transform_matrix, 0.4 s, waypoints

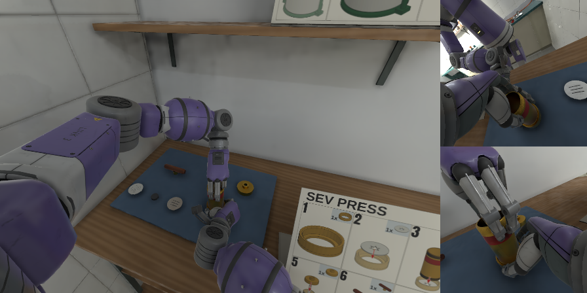R 429 261 28, 35 67 -65, 88 -47 0, 39, tips 15 9 124, 15 82 125, 6 45 63, -10 44 56. L 432 272 108, 1 -1 -100, 84 54 0, 47, tips 15 -15 124, 24 -77 125, 6 -78 126, -10 -43 56. Base. Camera 108 47 572, 68 43 -59, 54 -84 0
right matrix: 0.306 0.883 0.355 0.429 0.570 -0.469 0.675 0.261 0.763 -0.005 -0.647 0.028; gripper: 0.039; thumb: 0.015 0.009 0.124; index: 0.015 0.082 0.125; middle: 0.006 0.045 0.063; ring: -0.010 0.044 0.056
left matrix: -0.537 0.844 0.009 0.432 0.844 0.537 -0.014 0.272 -0.017 0.000 -1.000 0.108; gripper: 0.047; thumb: 0.015 -0.015 0.124; index: 0.024 -0.077 0.125; middle: 0.006 -0.078 0.126; ring: -0.010 -0.043 0.056
base: 0.000 0.000 0.000

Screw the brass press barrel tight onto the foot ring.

right matrix: 0.306 0.884 0.352 0.429 0.570 -0.467 0.677 0.261 0.763 -0.006 -0.647 0.027; gripper: 0.024; thumb: 0.014 0.033 0.121; index: 0.017 0.058 0.121; ring: -0.010 0.043 0.056
left matrix: 0.184 0.983 0.002 0.434 0.983 -0.184 -0.002 0.272 -0.001 0.002 -1.000 0.108; gripper: 0.032; thumb: 0.017 -0.047 0.116; index: 0.023 -0.061 0.122; middle: 0.006 -0.060 0.121; ring: -0.010 -0.044 0.056
